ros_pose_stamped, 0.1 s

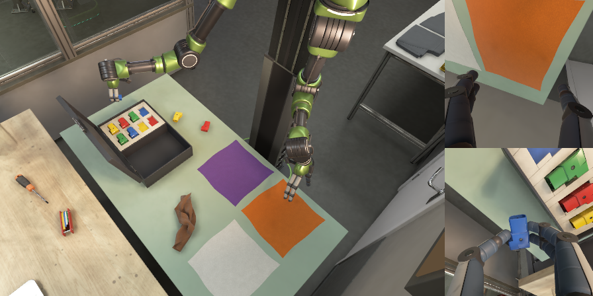R 572 -518 987, 13 -8 -99, 58 82 1, 26, tips 0 -22 145, 12 21 146, -12 23 146. L 281 426 980, 33 34 -88, -94 6 -33, 126, tips 0 75 145, 12 -74 147, -12 -74 147. Base. Camera 898 581 2084, -39 -39 -83, -74 67 3
right_pose: {position: {x: 0.5722, y: -0.5177, z: 0.9874}, orientation: {x: 0.301, y: 0.950, z: -0.019, w: 0.074}}
right_gripper: {position: 0.0262}
right_thumb: {thumb_x: 0.0000, thumb_y: -0.0216, thumb_z: 0.1446}
right_index: {index_x: 0.0115, index_y: 0.0208, index_z: 0.1463}
right_middle: {middle_x: -0.0115, middle_y: 0.0225, middle_z: 0.1465}
left_pose: {position: {x: 0.2812, y: 0.4264, z: 0.9802}, orientation: {x: -0.685, y: 0.685, z: 0.004, w: 0.247}}
left_gripper: {position: 0.1261}
left_thumb: {thumb_x: 0.0000, thumb_y: 0.0752, thumb_z: 0.1454}
left_index: {index_x: 0.0115, index_y: -0.0741, index_z: 0.1465}
left_middle: {middle_x: -0.0115, middle_y: -0.0741, middle_z: 0.1465}
base: {forward: 0.0000, left: 0.0000, turn_left: 0.000}

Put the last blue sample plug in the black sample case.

right_pose: {position: {x: 0.5650, y: -0.5106, z: 0.9910}, orientation: {x: 0.386, y: 0.913, z: -0.017, w: 0.129}}
right_gripper: {position: 0.0115}
right_thumb: {thumb_x: 0.0000, thumb_y: -0.0121, thumb_z: 0.1417}
right_index: {index_x: 0.0115, index_y: 0.0131, index_z: 0.1443}
right_middle: {middle_x: -0.0115, middle_y: 0.0144, middle_z: 0.1443}
left_pose: {position: {x: 0.2813, y: 0.4264, z: 0.9802}, orientation: {x: -0.685, y: 0.685, z: 0.004, w: 0.247}}
base: {forward: -0.0001, left: 0.0002, turn_left: 0.000}
